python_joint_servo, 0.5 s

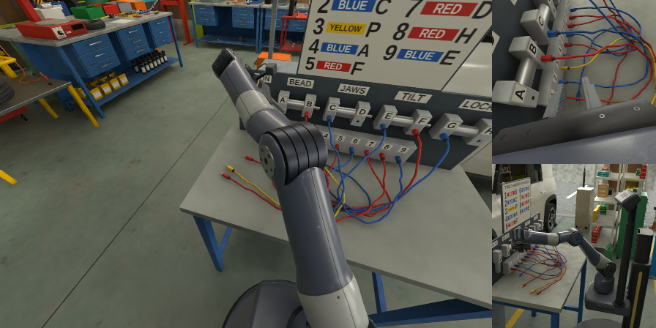R joints -40 52 26 -50 115 97, 570 225 200, 21 -72 -66, -96 -28 0, 30. Torso joints 325. Base. Camera 18 178 531, 66 20 -73, 29 -96 0
arm.servo_j([-0.694, 0.903, 0.462, -0.865, 2.015, 1.691])
arm.gripper.move(0.030)
torso.move(0.325)
base.move(0.000, 0.000, 0.000)

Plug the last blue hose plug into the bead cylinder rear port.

arm.servo_j([-0.713, 0.968, 0.554, -0.823, 1.898, 1.801])
